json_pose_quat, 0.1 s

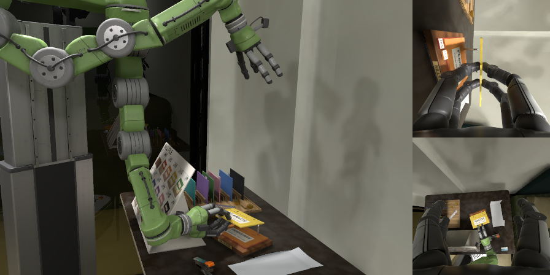R 464 405 563, 23 50 -83, 87 -48 -5, 126, tips 18 -74 147, 18 74 147, -18 74 147, -18 -74 147. L 387 345 99, 16 98 -13, 3 12 99, 0, tips 18 5 146, 18 -7 146, -18 -7 146, -18 6 145. Base. Camera 1063 -484 578, -66 72 -20, 73 68 2
{"right": {"position": [0.464, 0.405, 0.563], "rotation": [0.166, -0.829, -0.480, -0.235], "gripper": 0.126, "thumb": [0.018, -0.074, 0.147], "index": [0.018, 0.074, 0.147], "middle": [-0.018, 0.074, 0.147], "ring": [-0.018, -0.074, 0.147]}, "left": {"position": [0.387, 0.345, 0.099], "rotation": [0.050, 0.064, 0.748, 0.659], "gripper": 0.000, "thumb": [0.018, 0.005, 0.146], "index": [0.018, -0.007, 0.146], "middle": [-0.018, -0.007, 0.146], "ring": [-0.018, 0.006, 0.145]}, "base": [0.000, 0.000, 0.000]}

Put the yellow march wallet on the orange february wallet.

{"left": {"position": [0.388, 0.345, 0.096], "rotation": [0.049, 0.064, 0.751, 0.656], "thumb": [0.018, -0.019, 0.130], "index": [0.018, 0.029, 0.121], "middle": [-0.018, 0.027, 0.123], "ring": [-0.018, -0.026, 0.123]}}
